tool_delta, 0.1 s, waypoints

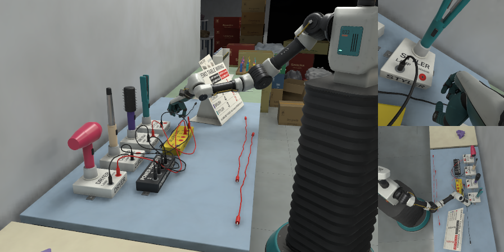R -60 526 1571, 1 100 6, -85 -2 52, 10, tips 17 29 106, 18 65 108, 6 43 74, -10 40 66, -21 39 60. Base. Camera 1379, 0 34 94, 100 0 0

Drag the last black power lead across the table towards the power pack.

R502499530500502501501t499499500i499500500m500500500r500500500l500501499 B500500500
